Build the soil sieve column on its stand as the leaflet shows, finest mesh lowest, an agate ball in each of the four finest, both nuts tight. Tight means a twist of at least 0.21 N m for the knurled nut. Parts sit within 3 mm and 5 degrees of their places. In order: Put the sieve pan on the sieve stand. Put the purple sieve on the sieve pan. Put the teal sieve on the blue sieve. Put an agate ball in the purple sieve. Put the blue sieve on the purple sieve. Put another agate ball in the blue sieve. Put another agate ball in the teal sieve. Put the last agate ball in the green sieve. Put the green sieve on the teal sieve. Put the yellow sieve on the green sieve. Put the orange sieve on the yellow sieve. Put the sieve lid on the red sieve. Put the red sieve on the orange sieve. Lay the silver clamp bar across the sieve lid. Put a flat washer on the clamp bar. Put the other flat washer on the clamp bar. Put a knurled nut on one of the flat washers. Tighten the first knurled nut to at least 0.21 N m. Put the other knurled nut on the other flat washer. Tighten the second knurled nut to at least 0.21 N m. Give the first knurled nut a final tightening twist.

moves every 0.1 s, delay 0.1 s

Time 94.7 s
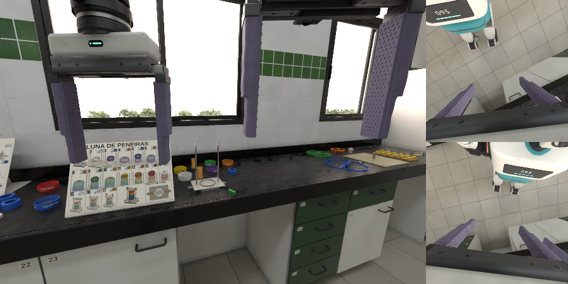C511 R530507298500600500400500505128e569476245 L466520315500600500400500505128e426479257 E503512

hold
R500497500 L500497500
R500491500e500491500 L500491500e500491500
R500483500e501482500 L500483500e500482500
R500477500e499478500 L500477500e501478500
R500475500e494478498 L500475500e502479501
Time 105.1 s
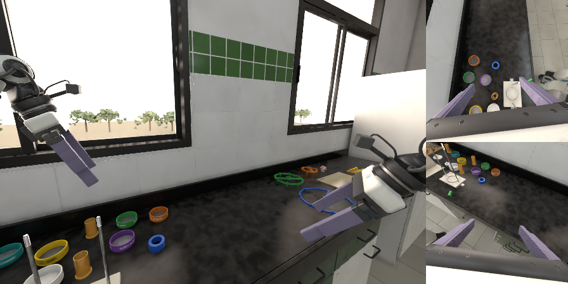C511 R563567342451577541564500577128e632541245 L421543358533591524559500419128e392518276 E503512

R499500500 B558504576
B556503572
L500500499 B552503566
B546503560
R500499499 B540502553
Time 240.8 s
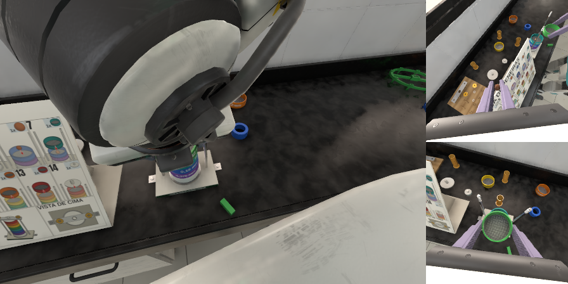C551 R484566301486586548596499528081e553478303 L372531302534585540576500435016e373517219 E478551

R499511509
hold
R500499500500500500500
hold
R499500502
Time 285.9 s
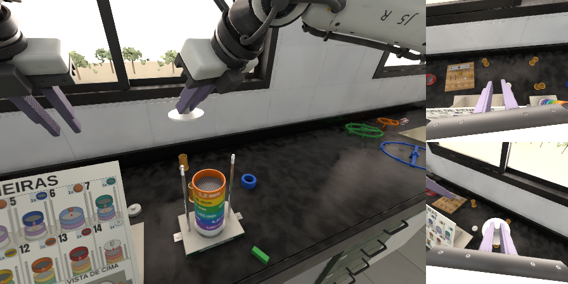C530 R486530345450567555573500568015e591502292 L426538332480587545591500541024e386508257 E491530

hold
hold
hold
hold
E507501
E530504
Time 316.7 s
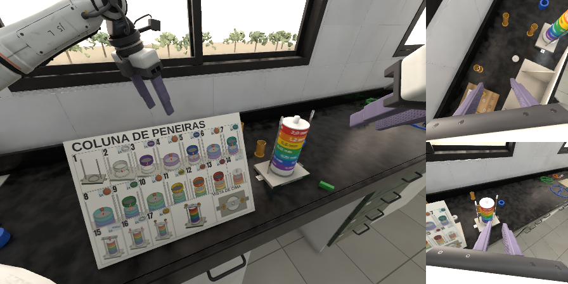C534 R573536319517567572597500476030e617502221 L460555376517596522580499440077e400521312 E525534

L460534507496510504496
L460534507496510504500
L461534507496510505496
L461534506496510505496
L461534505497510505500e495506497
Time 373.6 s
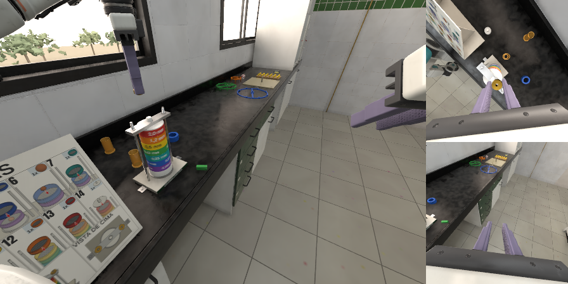C534 R573535319518567572597500476030e617502221 L450538372500600500455500590029e417501312 E525534

hold
hold
L509509504500502500500
L518517508500504500500
L521516511500504500500
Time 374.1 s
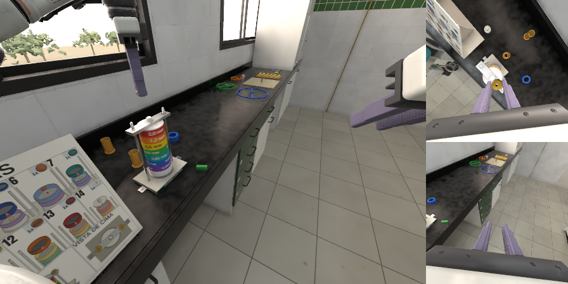C534 R573535319518567572597500476030e617502221 L452540373500600500456500590029e417502313 E525534

L519509512
L515497515500499500500
L511490517500496500500
L508498513
L504510507501498500500
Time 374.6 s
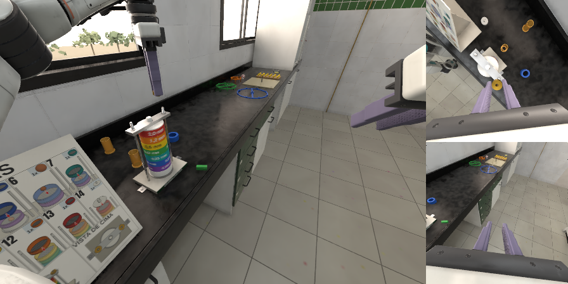C534 R573535319518567572597500476030e617502221 L461541381500600499456501590029e431502317 E525534

L500509503
L499503501
hold
hold
L500511500
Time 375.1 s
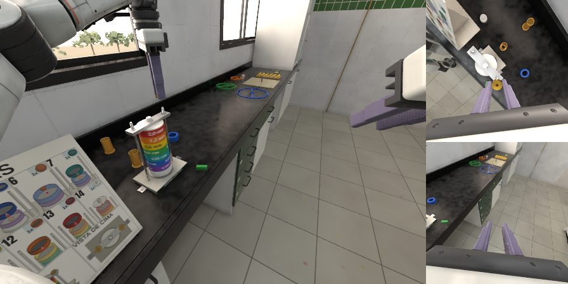C534 R573535319518567572597500476030e617502221 L461544382500600500455500589029e431504318 E525534

L500522500
L500522500
L500514500
L500507500
hold
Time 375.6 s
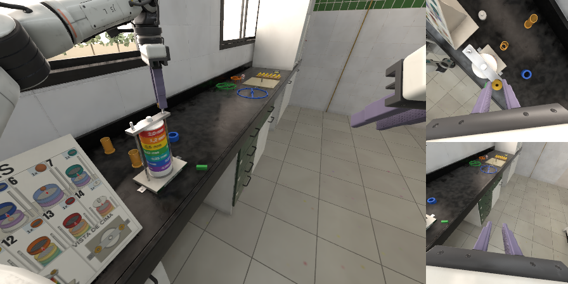C534 R573535319518567572597500476030e617502221 L461553382500600500455500589029e426507319 E525534

hold
hold
L500505500500500500490
L500510500500503500500
L500509500500522500500
L500503500500542500500
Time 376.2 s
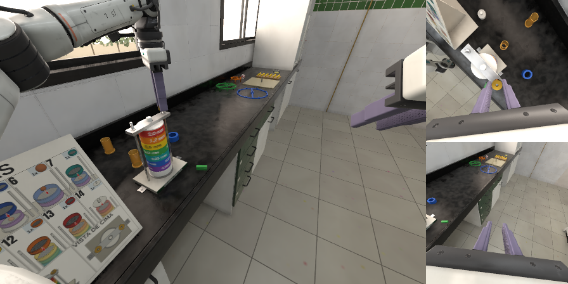C534 R573535319518567572597500476030e617502221 L461556382500600500460500592029e425508319 E525534

L500502500500551500500
L500502500500553500500
L500502500500554500500
L500502500500554500500
L500502500500554500500e499500499
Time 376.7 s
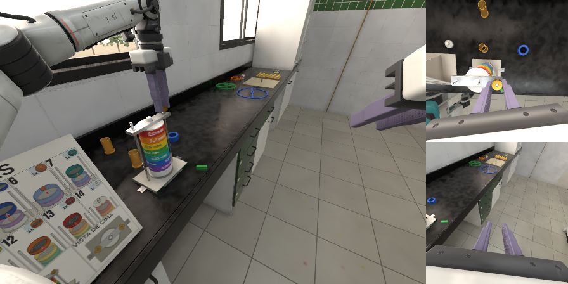C534 R573535319518567572597500476030e617502221 L461556382500600500543500590029e425510320 E525534

L500502500500554500500
L500502500500554500500
L500502500500553500500
L500502500500553500500
L500502500500554500500
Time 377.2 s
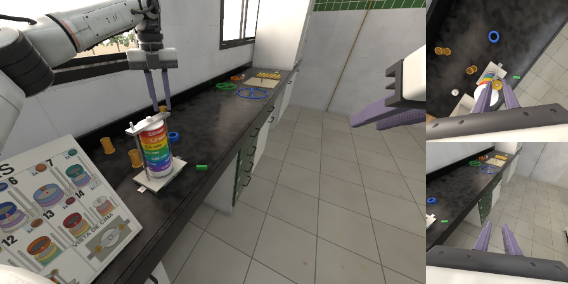C534 R573535319518567572597500476030e617502221 L461556382500600500599500513029e425510320 E525534

L500502500500554500500
L500501500500554500500
L500501500500554500500
L500501500500553500500
L500501500500553500500e500500500
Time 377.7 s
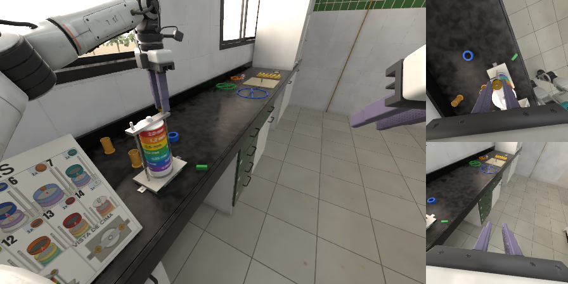C534 R573535319518567572597500476030e617502221 L461556382500600500564500423029e425512321 E525534

L500501500500553500500
L500501500500553500500
L500501500500553500500
L500501500500553500500
L500501500500553500500
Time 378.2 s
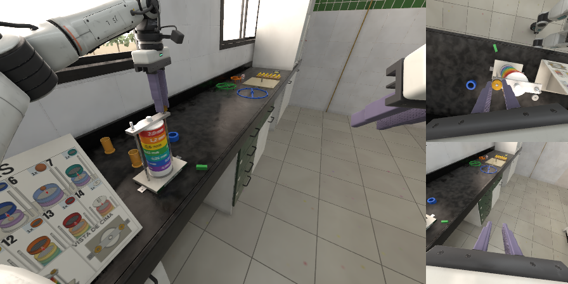C534 R573535319518567572597500476030e617502221 L461556382500600500470500405029e425513321 E525534

L500501500500553500500
L500501500500553500500
L500501500500553500500e500499500
L500501500500553500500
L500501500500553500500
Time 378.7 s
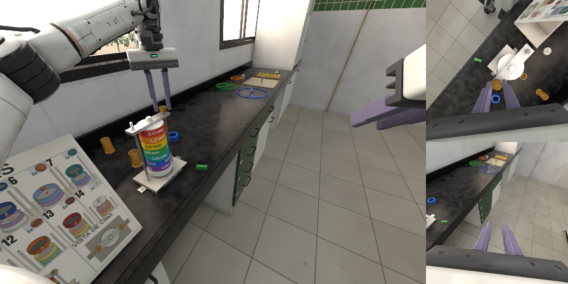C534 R573535319518567572597500476030e617502221 L461556382500600500403500474029e425513321 E525534

L500501500500550500500
L500501500500531500500
L500501500500511500500
hold
hold
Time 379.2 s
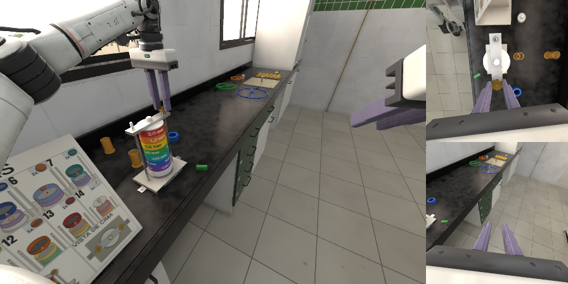C534 R573535319518567572597500476030e617502221 L461556382500600500408500540029e425514321 E525534

L500501500500500500510
hold
hold
L500501500500499500500
L500500500500496500500
L500500500500478500500
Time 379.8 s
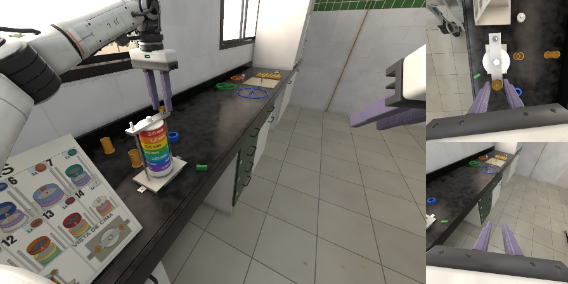C534 R573535319518567572597500476030e617502221 L461556382500600500409500541039e425514321 E525534

L500500500500459500500
L500499500500450500500
L500499500500448500500
L500500500500448500500e500495498
L500500500500448500500
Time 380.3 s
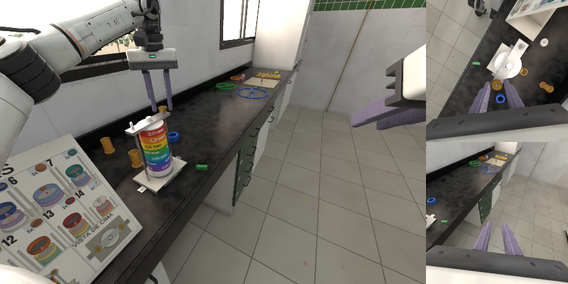C534 R573535319518567572597500476030e617502221 L461556382500600500404500471039e425514321 E525534

L500500500500449500500
L500500500500449500500
L500500501500448500500
L500500500500448500500
L500500500500449500500
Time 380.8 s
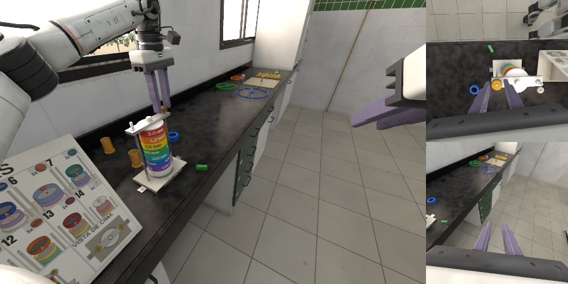C534 R573535319518567572597500476030e617502221 L461556382500600500470500405039e425512321 E525534

L500500500500449500500
L500500500500448500500
L500500500500448500500e498496497
L500500500500448500500
L500500500500449500500
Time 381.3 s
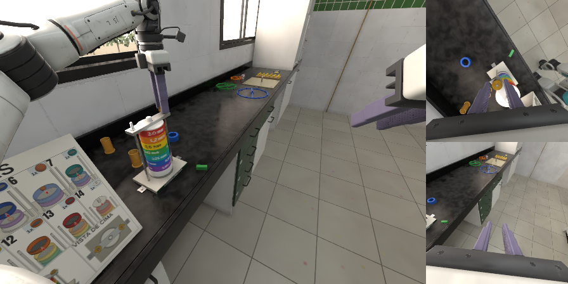C534 R573535319518567572597500476030e617502221 L461556382500600499562499422039e425512320 E525534

L500500500500449500500
L500500500500448500500
L500500500500448500500
L500500500500449501500
L500500500500449501500
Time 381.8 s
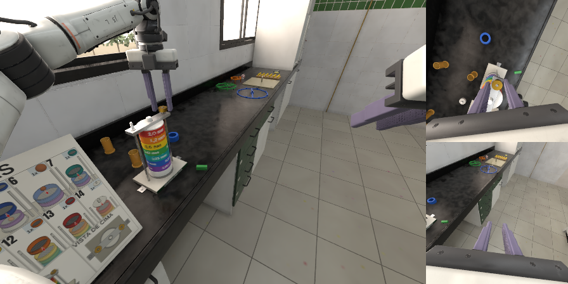C534 R573535319518567572597500476030e617502221 L461556382500600500600500507039e425511320 E525534

L500500500500448500500e500495498
L500500500500448500500
L500499500500448500500
L501500500500448500500
L500500500500449500500
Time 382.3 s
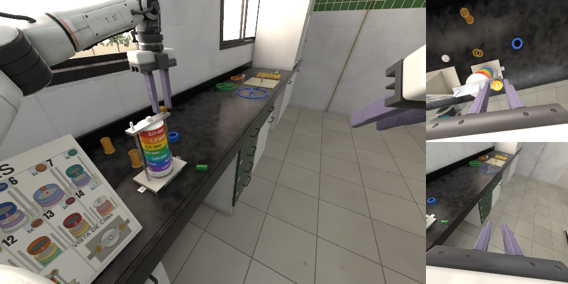C534 R573535319518567572597500476030e617502221 L461556382500600500550500587039e425509320 E525534

L500500500500449500500
L500500500500448500500
L500500500500448500500
L500500500500452500484
L500502500500468500500
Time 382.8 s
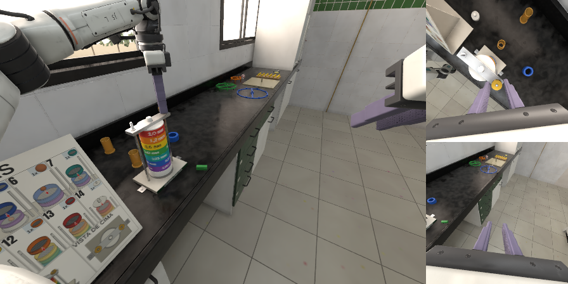C534 R573535319518567572597500476030e617502221 L461556382500600500456500590039e425508319 E525534

L500503499499485500500e501497499
L499503500499497500500
L500500500500507500500
L500500500500526500500
L500500500500545500500
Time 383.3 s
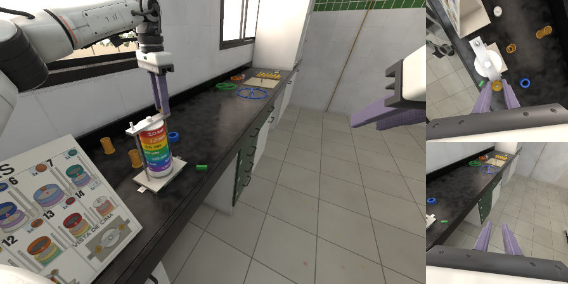C534 R573536319518567572597500476030e617502221 L461557382500600500438500579029e425508319 E525534

L500500500500553499493
L500500500500554499500
L500500500500554500504
L500500500500554500500
L500500500500554500500
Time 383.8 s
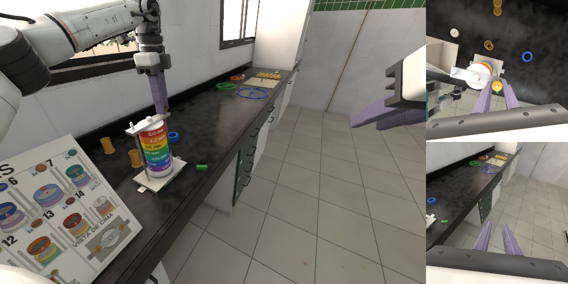C534 R573536319518567572597500476030e617502221 L461557382500600500522500598029e425510320 E525534

L500500500500554500500
L500500500500554500500
L500500500500554499500e498500499
L500500500500554499500
L500500500500554500500
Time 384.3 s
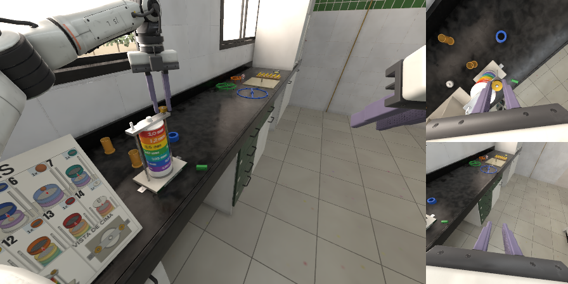C534 R573536319518567572597500476030e617502221 L461557382500600500595500532029e425511320 E525534

L499500500500554500500
L499500500500554500500
L499500500500554500500
L499500500500554500500
L499500500500554500500
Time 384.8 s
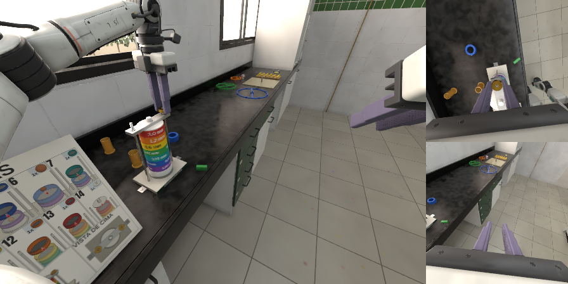C534 R573536319518567572597500476030e617502221 L461557382500600500577500436029e424512321 E525534

L499500500500554499500
L499500500500554500500e499499499
L499500500500554500500
L499500500500555500500
L499499500500554500500
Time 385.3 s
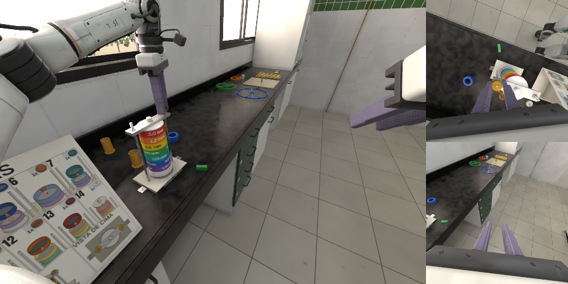C534 R573536319517567572597500476030e617502221 L461557382500600500476500403029e424513321 E525534

L499499500500554500500
L499499500500554500500
L499499500501554500500
L499499500501554500500
L499499500500554500500
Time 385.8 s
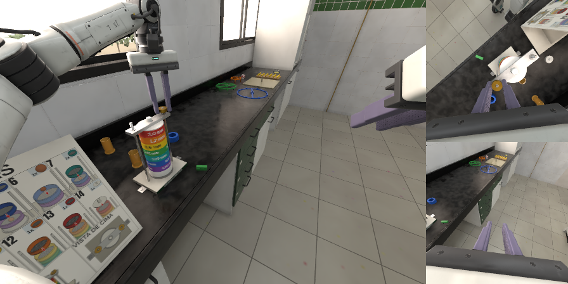C534 R573536319517567572597500476030e617502221 L461557382500600500405500469029e424515321 E525534

L499499500500551500510
L499499500500535500500e501497499
L499499500500516500500
L499499500500505500500
hold
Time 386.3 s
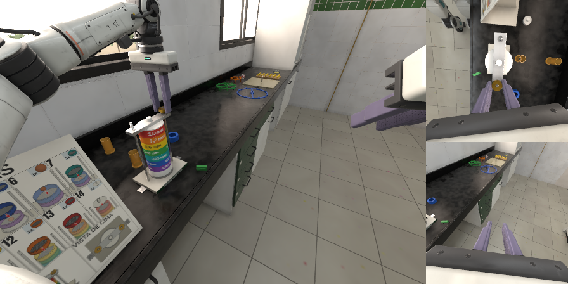C534 R573536319518567572597500476030e617502221 L461557382500600499405501531029e424514321 E525534

hold
hold
hold
hold
L501500500500478501500
L501500500500457501500
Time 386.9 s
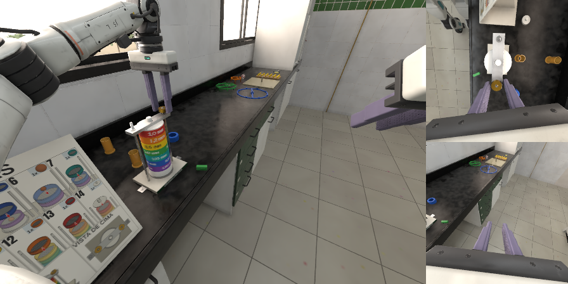C534 R573536319518567572597500476030e617502221 L461557382500600499405501532039e424514321 E525534

L500500500500449500500
L499500500501448500500
L499500500500448500500
L500500500500449500500
L501500500500449500500
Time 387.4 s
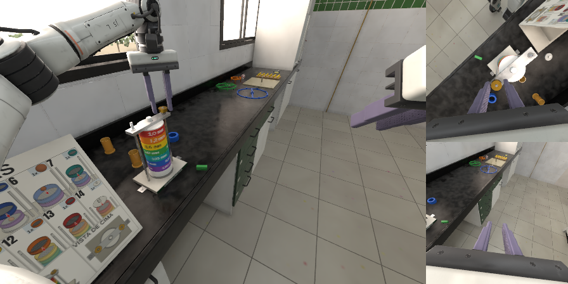C534 R573536319518567572597500476030e617502221 L461557382500600500416500446039e424514321 E525534

L501500500500448500500e500496498
L500500500500448500500
L500500500500448500500
L500500500500448500500
L500500500500449500500
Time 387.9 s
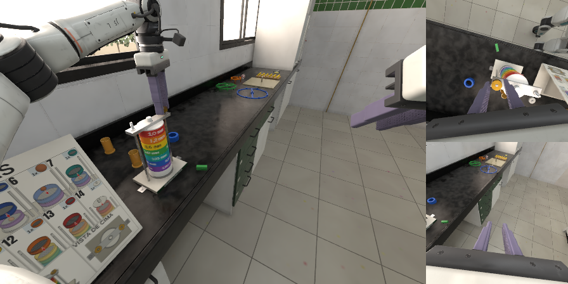C534 R573536319518567572597500476030e617502221 L461557382500600500498500400039e425513321 E525534

L500500500500449500500
L500500500501448500500
L500500500501448500500
L500500500500449500500e500495498
L500500500500449500500
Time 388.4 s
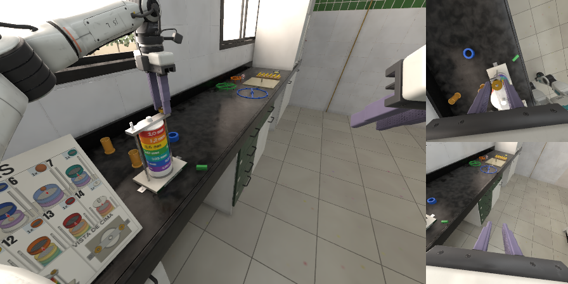C534 R573536319518567572597500476030e617502221 L461557382500600500582500442039e424512321 E525534

L500500500500448500500
L500500500500448500500
L500500501500448500500
L500500500500449500500
L500500500500449500500
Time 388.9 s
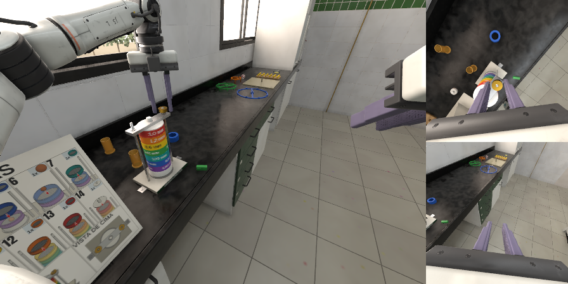C534 R573536319518567572597500476030e617502221 L461557382500600500594500535039e425511320 E525534

L500500500500448500500
L500500500500448500500e501495498
L500500500500449500500
L500499500500449500500
L500499500500448500500
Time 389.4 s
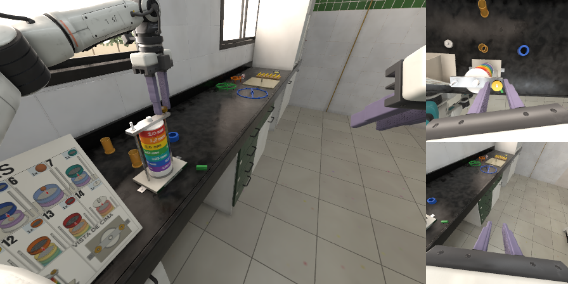C534 R573535319518567572597500476030e617502221 L461557382500600500515500599039e424509319 E525534

L500500500500448500500
L500501500500449500500
L500500500500452500484
L500500499499467500500
L500500500499485500500
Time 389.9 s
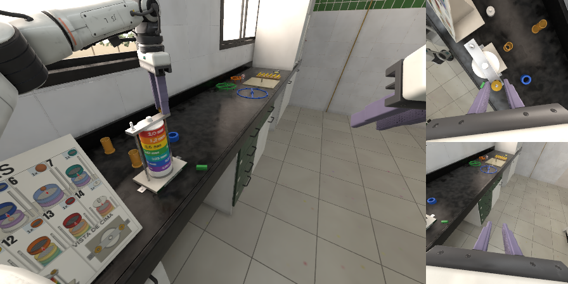C534 R573535319518567572597500476030e617502221 L461557382500600500430500572039e425508319 E525534

L500500500500498500500
L500500501501507500500
L500500501500526500500
L500500500500545500493
L500500500500553500504e500500500
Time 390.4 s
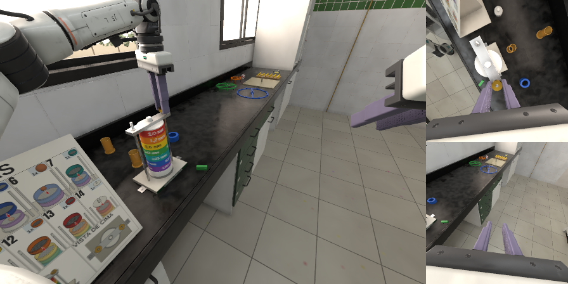C534 R573535319518567572597500476030e617502221 L461557382500600500438500578029e425509319 E525534

L500500500500554500500
L500500500500554500500
L500500500500554500500
L500500500500554500500
L500500500500554500500
